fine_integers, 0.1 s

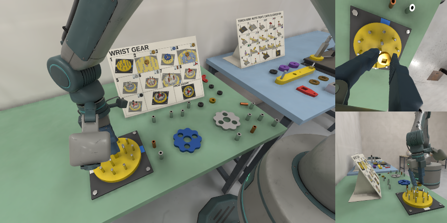R 485 340 106, -19 4 -98, -94 27 19, 30. Camera 175 368 499, 57 -45 -69, -65 -76 -4
48450,33950,10579,18159,-23997,-2214,3047

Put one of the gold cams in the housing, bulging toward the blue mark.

48690,33885,10319,18153,-23999,-2206,2464
